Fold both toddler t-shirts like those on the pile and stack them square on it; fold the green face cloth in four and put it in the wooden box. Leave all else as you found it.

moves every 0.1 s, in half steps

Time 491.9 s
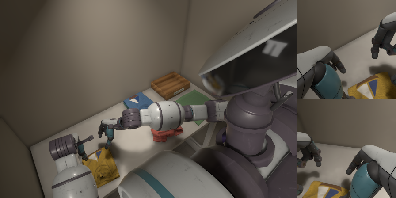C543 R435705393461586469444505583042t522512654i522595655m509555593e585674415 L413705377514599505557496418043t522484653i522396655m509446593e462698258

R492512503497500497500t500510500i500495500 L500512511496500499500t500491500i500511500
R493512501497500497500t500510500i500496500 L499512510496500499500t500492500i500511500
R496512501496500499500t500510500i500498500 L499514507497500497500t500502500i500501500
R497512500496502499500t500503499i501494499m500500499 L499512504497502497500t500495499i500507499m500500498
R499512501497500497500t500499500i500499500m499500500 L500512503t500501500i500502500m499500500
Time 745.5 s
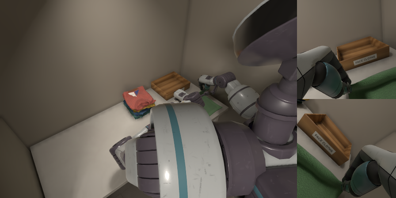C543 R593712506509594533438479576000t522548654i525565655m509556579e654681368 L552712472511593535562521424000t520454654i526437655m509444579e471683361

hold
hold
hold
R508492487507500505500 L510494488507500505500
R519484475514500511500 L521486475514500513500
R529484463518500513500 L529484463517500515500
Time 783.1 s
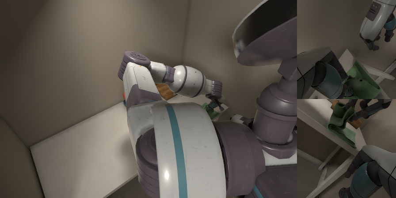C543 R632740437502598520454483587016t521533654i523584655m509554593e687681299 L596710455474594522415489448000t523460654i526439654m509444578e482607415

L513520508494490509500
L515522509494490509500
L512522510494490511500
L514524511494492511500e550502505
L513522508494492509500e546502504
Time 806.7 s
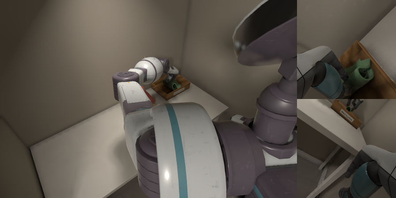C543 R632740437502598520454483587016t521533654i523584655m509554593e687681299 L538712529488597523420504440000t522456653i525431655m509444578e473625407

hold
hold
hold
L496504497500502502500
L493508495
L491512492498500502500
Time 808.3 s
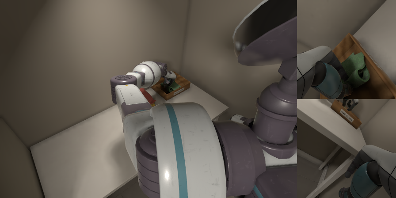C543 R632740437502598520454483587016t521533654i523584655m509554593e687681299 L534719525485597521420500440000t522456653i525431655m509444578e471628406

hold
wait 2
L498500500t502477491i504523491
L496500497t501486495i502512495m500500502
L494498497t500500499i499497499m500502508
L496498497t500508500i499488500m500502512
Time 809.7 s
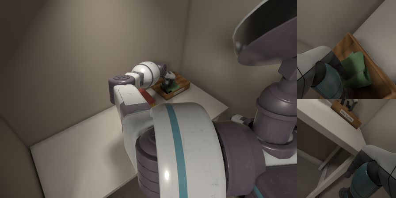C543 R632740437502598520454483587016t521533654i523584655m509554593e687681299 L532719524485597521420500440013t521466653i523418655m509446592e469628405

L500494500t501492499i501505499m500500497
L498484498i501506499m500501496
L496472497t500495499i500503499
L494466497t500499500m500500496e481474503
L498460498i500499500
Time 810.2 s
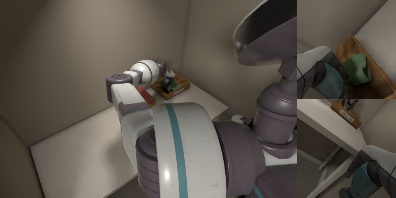C543 R632740437502598520454483587016t521533654i523584655m509554593e687681299 L532715524484596521420500440003t522459652i524423654m509447588e466625405

L500452500t500501500i500498501m500499498
L502446498t499506500i499496501m500501504
L500438500t499506501
L502426498
L503420496m499499502e477452504
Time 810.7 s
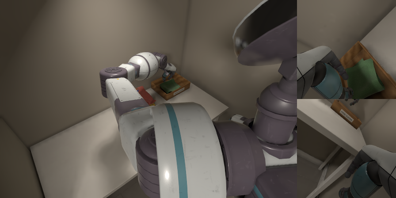C543 R632740437502598520454483587016t521533654i523584655m509554593e687681299 L532700524484596521420500441011t521465653i523419655m509447590e461617405

L503410496e477446504
L505402497m500499502e477446502
L505420497m500499502e484460501
L502458498
hold
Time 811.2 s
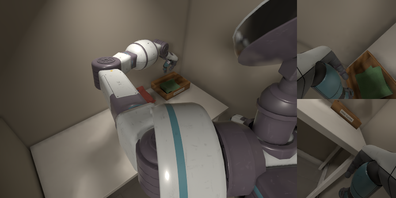C543 R632740437502598520454483587016t521533654i523584655m509554593e687681299 L533681523484596521420500440012t521465654i523418655m509446593e456606406

hold
hold
Rt500499500i500502500 L507494465500504500500t501502499i500499500
Rt500495500i499505500 L511488429500506500500t500505500i499495500
Rt500492500i499508500 L513484409500508500500t500508500i499492500e437480468
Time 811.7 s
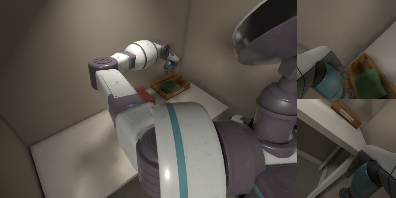C543 R632740437501598520454483587018t521531654i523586655m509554593e687681299 L534680517485596521418500442015t521467653i523417655m508446593e451606403

Rt500489500i498510500 L513482409498508500500t500510500i499490500e443480469
Rt500489500i499510500 L516484412498508500500t500511500i499489500e449482470
L516488412498508500500t500512500i499489500e451488470
L516486413498510500500t500512500i499489500e453488471
L515486411498510500500t501512500i500489500e457490470
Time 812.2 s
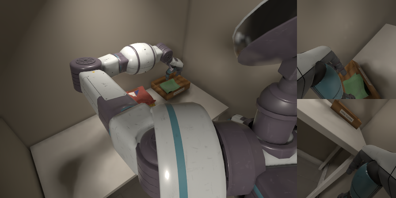C543 R632740437501598520454483587038t521518654i521599655m509554593e688681299 L538676494486596523414500448040t521483653i521400655m508446593e438601396

L515484409498508500500t500511500i500489500e461490470
Ri500499500 L515482409498508500500t500511500i500489500e463490471
L515488409498508500500t500511500i500489500e464492473
L516488412498508500500t500509500i500492500e468494474
L516484413498508500500e470492474
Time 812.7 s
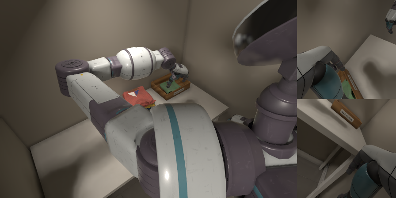C543 R632740437501598520454483587038t521517654i521598655m509554593e687681299 L541672471488596524411500454065t521500654i521383655m508446593e429600389

L514482413498508500500e472492476
L515488411498510500500e474494477
L515484411498510500500e476496477
L516480412498508500500e479494480
L515488417498506500500e483496483
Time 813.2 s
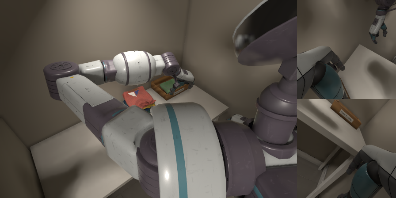C543 R632740437501598520454483587038t521517654i521598655m509554593e687681299 L545668449490596524408500461068t521503653i521382655m508446593e422598382

L510492447
L504494480
L500502498498502500500
hold
hold
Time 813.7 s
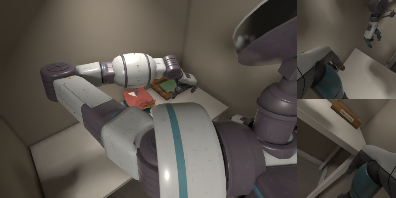C543 R632740437502598520454483587038t521517654i521598655m509554593e687681299 L546667442491597524407500464068t521503653i521382655m508446593e421598381

hold
hold
hold
hold
hold
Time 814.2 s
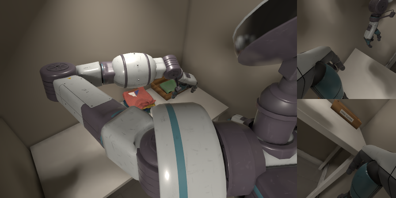C543 R632740437502598520454483587038t521517654i521598655m509554593e687681299 L546667442491597524407500464068t521503653i521382655m508446593e421598381

hold
hold
hold
hold
hold
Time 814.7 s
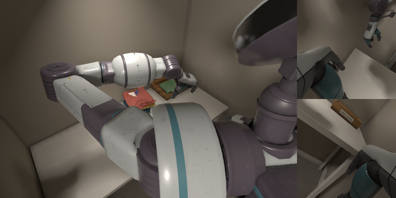C543 R632740437502598520454483587038t521517654i521598655m509554593e687681299 L546667442491597524407500464068t521503653i521382655m508446593e421598381

done
